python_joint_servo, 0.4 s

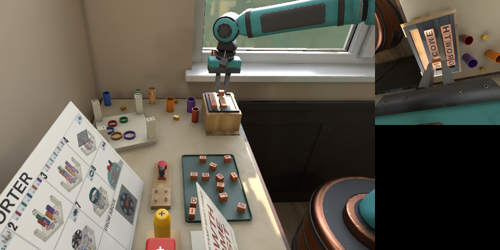R joints 26 9 97 0 74 65, 674 -300 126, 0 0 -100, 100 -1 0, 19. Camera 871 588 572, -7 -82 -56, -100 6 3
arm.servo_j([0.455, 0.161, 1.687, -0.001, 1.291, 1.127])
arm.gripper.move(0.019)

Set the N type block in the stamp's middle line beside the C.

arm.servo_j([0.452, 0.166, 1.711, -0.009, 1.261, 1.132])
arm.gripper.move(0.000)
